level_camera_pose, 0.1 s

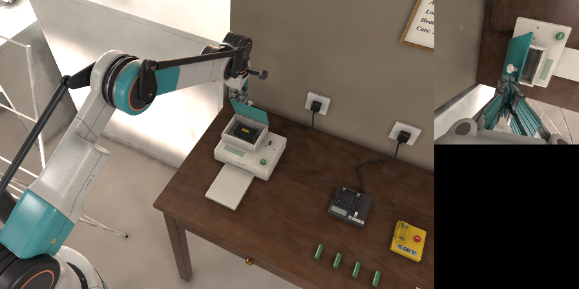R 68 943 959, 7 99 14, -47 16 -87, 0. Camera 1932, -1 78 62, 100 1 0
R517736490507599514453516413000

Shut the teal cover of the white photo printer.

R514741483505599509453510412000
